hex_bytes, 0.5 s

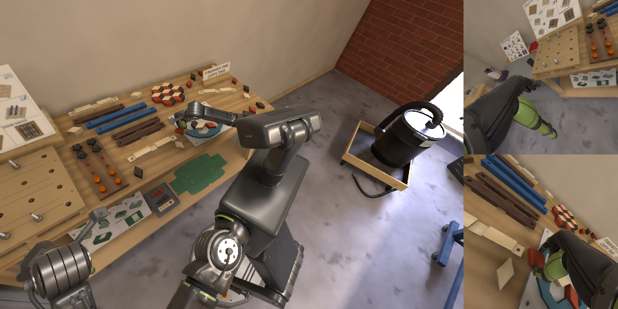R -151 814 769, 0 100 0, -63 0 77, 17, tips 15 24 124, 16 68 125, 6 45 63, -10 42 56, -22 42 51. L -313 605 103, -1 100 0, 96 1 -28, 96, tips 15 12 123, 21 -106 124, 4 -106 125, -13 -107 122, -28 -104 102. Base. Camera 889, 11 79 61, 99 -14 0

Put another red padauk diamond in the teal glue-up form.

5629478047FB7F3C72F9F80080080080080080080080080080181A7EE800800800800800800800800800000800800800800800800800800800800800800800800800800800800
